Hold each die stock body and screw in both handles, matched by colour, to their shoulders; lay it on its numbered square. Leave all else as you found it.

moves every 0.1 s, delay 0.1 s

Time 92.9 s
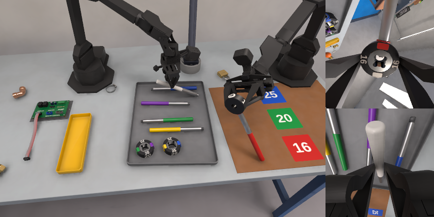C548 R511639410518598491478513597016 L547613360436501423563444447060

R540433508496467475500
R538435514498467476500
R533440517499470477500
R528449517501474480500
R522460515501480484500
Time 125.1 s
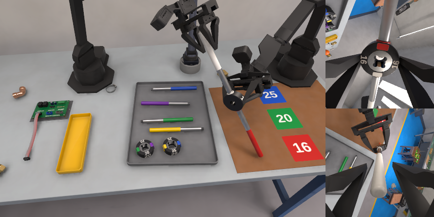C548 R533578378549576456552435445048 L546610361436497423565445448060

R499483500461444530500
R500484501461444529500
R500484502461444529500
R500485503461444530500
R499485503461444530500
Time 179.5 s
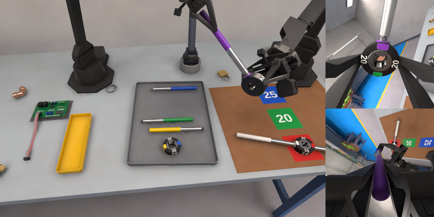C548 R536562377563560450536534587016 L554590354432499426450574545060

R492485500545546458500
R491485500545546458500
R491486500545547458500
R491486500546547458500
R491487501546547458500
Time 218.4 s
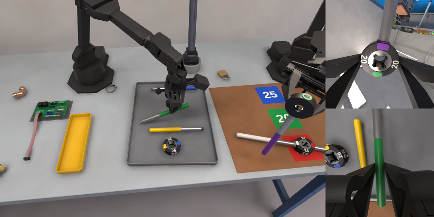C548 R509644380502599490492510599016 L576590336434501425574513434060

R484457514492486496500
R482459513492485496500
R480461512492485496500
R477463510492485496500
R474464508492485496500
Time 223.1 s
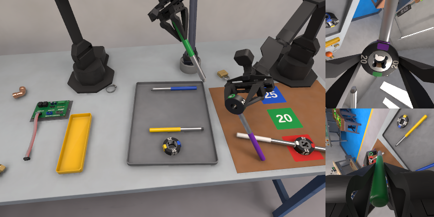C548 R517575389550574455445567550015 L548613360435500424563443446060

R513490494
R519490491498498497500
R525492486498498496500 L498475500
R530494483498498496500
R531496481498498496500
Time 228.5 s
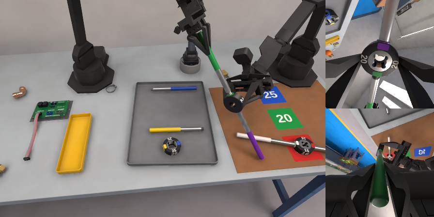C548 R534580379553573456541523588016 L547612361435498424563444446060

R493476501533549464500
R493477501533549464500
R493477502533549463500
R493477502533549463500
R494477503533548464500
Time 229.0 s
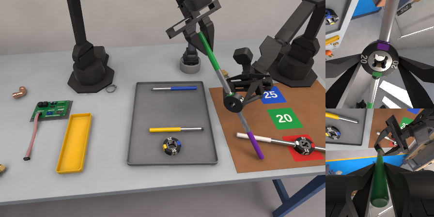C548 R534580379552573455585460535016 L547612361435498424563444446060

R494477503533548464500
R494477503533548464500
R494478503534548464500
R496481503534548464500
R497484503534549465500
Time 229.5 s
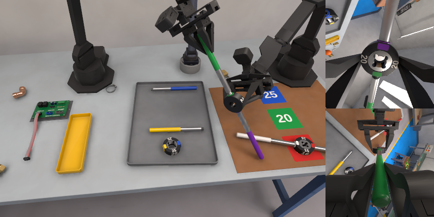C548 R534580379552573455555431452016 L547612361435498424564445446060

R497485503535549465500
R497485503534548466500 L500472500
R497485503529541470500
R497485502523533476500
R497485502514520484500
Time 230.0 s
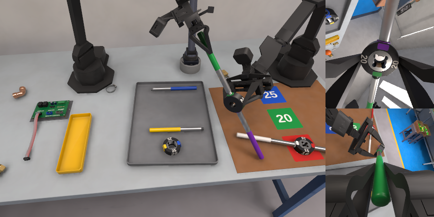C548 R534580379552573456482459411016 L547612361435498424564445446060

hold
hold
R497485502500502496510
R497485502499501496504
R497484502497498498506
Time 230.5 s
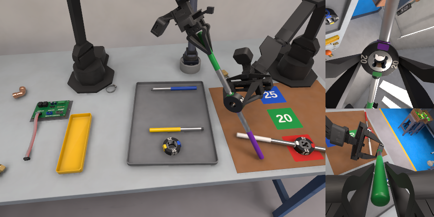C548 R534581379552573456467469411024 L547612361435498424564445446060

R497484501485482508500
R497484501472465520527
R497484500462452528500
R497483500459447531500
R498483501458445532500
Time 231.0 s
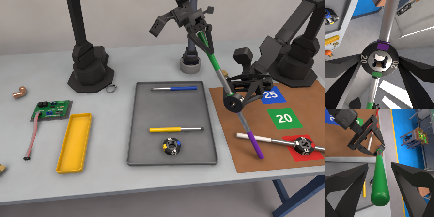C548 R534581379552573455511443419048 L547612361435498424564445446060

R498483501458445532500
R498483501458446532500
R499483501458446531500
R499483501458446531500
R499483502458446531500
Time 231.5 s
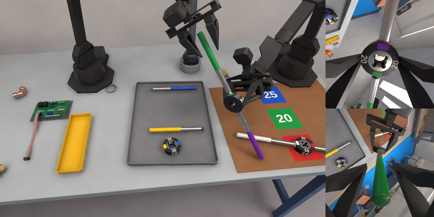C548 R534580378552572455579439495048 L547612361435498424564444446060

R499484502459446531500
R499484503459446531500
R499484503459446531500
R499484502459447531500
R498484502459447531500
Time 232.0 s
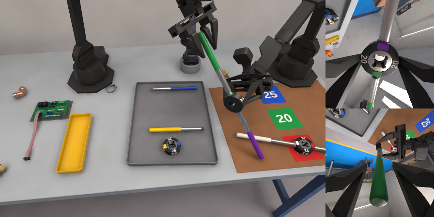C548 R535580379554572456565499576048 L547612361435498424564444446060

R498484503459447531500
R498485503459447531500
R498485504459446531500
R498486504460446531500
R497486505460446532500
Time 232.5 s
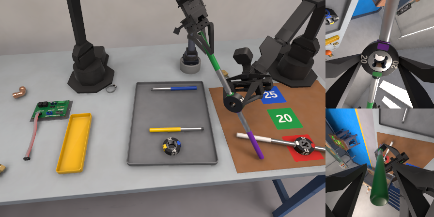C548 R535580379554572456484560579048 L547612361435498424564444446060

R496487504460446532500
R496486503459446532500
R496486503459446531500
R496486502459446531500
R495486501459446532500
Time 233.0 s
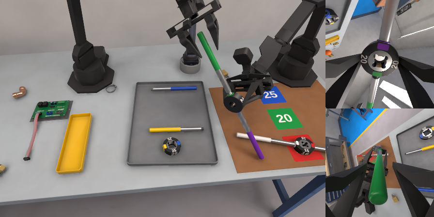C548 R534581380553573457419559501048 L547612361435498424564444446060

R495486501459446532485
R494486501459446533500
R495486500461448531500
R495486500471462522500
R496485501
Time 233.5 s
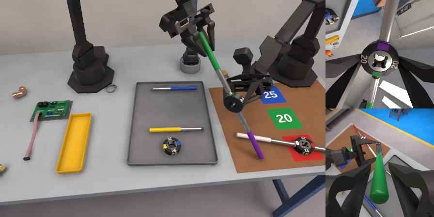C548 R533581379551574457437499423033 L547612361435498424564444446060

hold
hold
R497485501497499498500
hold
hold
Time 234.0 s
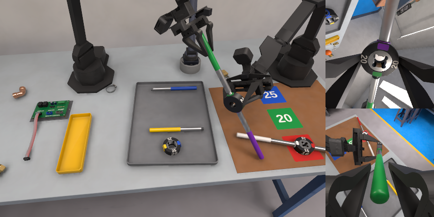C548 R533581379551574456446488417033 L547612361435498424564444446060

hold
R497485502498499497467
hold
hold
hold
hold
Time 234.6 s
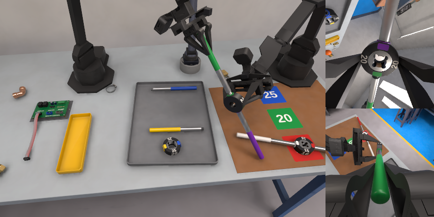C548 R533581379551574456447487416016 L547612361435498424564445446060

hold
R497485502501503495500
R498485502511517486500
R499485503524534474500
R499484503534547466500
R500484503537553463500
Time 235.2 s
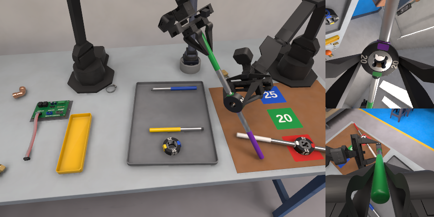C548 R534581379552574457429509430016 L547612361435498424564445446060

R500483503539554462500
R500483502539555461500
R501482501538554461500
R500481500538554461500
R500481500537554461500
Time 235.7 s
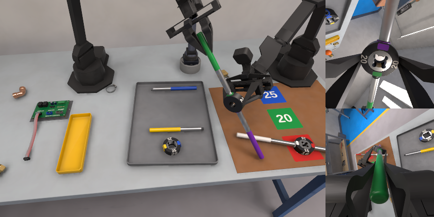C548 R534581380553573457424564515016 L547612361434498425563444446060

R500481499538554461500
R499481499537554461500
R499481498537554461500
R498482498537554461500
R497482498537553462500
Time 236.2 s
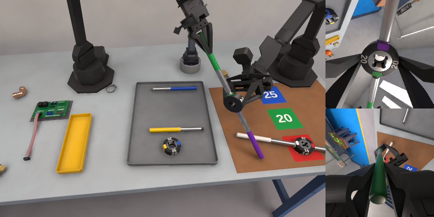C548 R535580379554572456499553585016 L547612361434498425564444446060

R496483498537553462500
R495484498537553463500
R495484498537554463500
R494485498537554463500
R494485498537554463500
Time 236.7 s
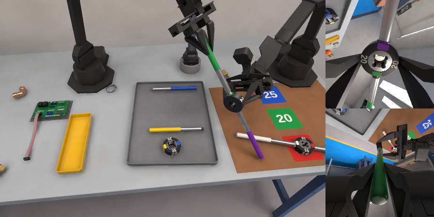C548 R534580378553571455573488567016 L547612361434498425564445446060

R495485499537554462500
R495486499537554462500
R495486500537554462500
R495487501538554462500
R495487502538555462500
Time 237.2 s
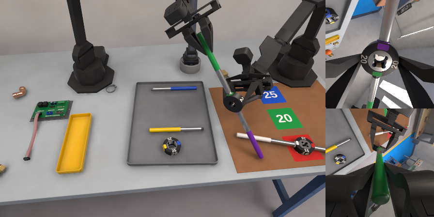C548 R533580378552572454573435480016 L546612361434498425564445446060

R496487503539555462500
R496487503539555462500
R497486504539555461500
R498486504536552463510
R498485503526538473504
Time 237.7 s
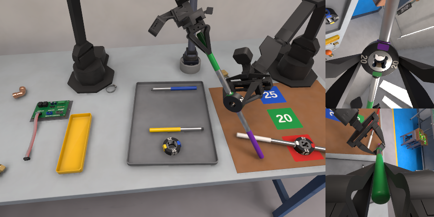C548 R533581379551574455497450414016 L546612361434498425563444446060

R497485502512518485509
R498484501491490503500
R498483499474468517524
R498482498463453527500
R498482498459447531500
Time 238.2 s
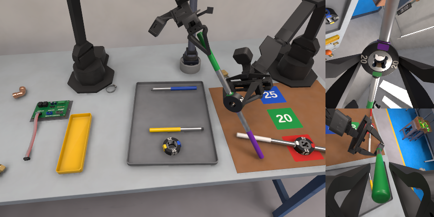C548 R533581379551574455492452413039 L547612361434498425563444446060

R498482499458446532500
R499482499458446532500
R499482500458446532500
R500483501459445532500
R500483502459445532500
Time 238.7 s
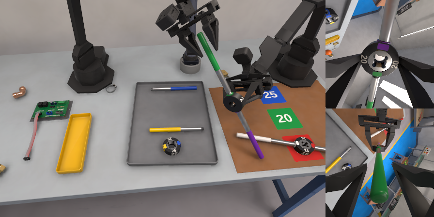C548 R533580378551572453570433475048 L547612361434498425563444446060

R501483502459446532500
R501483502459446531500
R501483502459447531500
R501484503459446531500
R500484504459446531500
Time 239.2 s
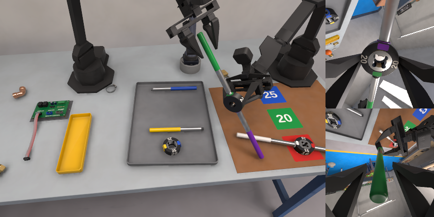C548 R534579378553571454576484563048 L547612361434498425563444446060

R499485504460446531500
R498486504460447532500
R497487504459447532500
R497487504459447532500
R497487504460446532500
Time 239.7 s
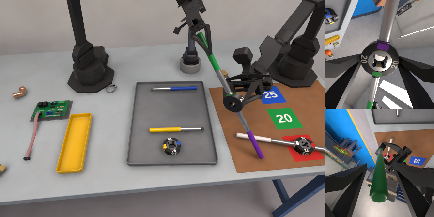C548 R535580379554571456504551586048 L547612361434498425563444446060

R497488505460446532500
R496488504460446532500
R496487503460446532500
R495487502459446532500
R494487501459446533500
